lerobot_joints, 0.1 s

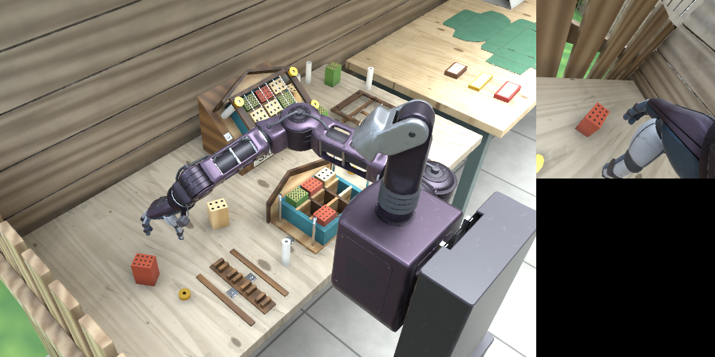R joints 94 -2 -103 79 64 -57 63, 528 182 138, 0 -1 -100, 87 50 -1, 69, tips 13 -1 105, 20 80 105, 6 80 105, -8 34 55, -18 32 50. Torso joints 663. Base. Camera -238 599 1076, 52 -52 -67, -71 -70 0
{"j1.pos": 94.3, "j2.pos": -2.3, "j3.pos": -103.5, "j4.pos": 78.9, "j5.pos": 63.9, "j6.pos": -56.9, "j7.pos": 63.0, "grip.pos": 85, "thumb_x.pos": 12.8, "thumb_y.pos": -1.4, "thumb_z.pos": 104.6, "index_x.pos": 19.6, "index_y.pos": 79.7, "index_z.pos": 105.1, "middle_x.pos": 5.6, "middle_y.pos": 80.2, "middle_z.pos": 105.4, "ring_x.pos": -8.5, "ring_y.pos": 34.2, "ring_z.pos": 55.2, "little_x.pos": -18.1, "little_y.pos": 32.4, "little_z.pos": 49.8, "t1.pos": 663.0, "forward.pos": 0.0, "left.pos": 0.0, "turn_left.pos": 0.0}

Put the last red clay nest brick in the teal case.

{"j1.pos": 86.2, "j2.pos": -11.4, "j3.pos": -96.4, "j4.pos": 62.3, "j5.pos": 61.5, "j6.pos": -56.7, "j7.pos": 49.9, "grip.pos": 86, "thumb_x.pos": 12.9, "thumb_y.pos": -1.7, "thumb_z.pos": 104.6, "index_x.pos": 19.6, "index_y.pos": 79.8, "index_z.pos": 105.1, "middle_x.pos": 5.5, "middle_y.pos": 80.2, "middle_z.pos": 104.9, "ring_x.pos": -8.5, "ring_y.pos": 34.2, "ring_z.pos": 55.1, "little_x.pos": -17.4, "little_y.pos": 32.9, "little_z.pos": 49.7, "t1.pos": 665.1, "forward.pos": 0.0, "left.pos": 0.0, "turn_left.pos": 0.0}
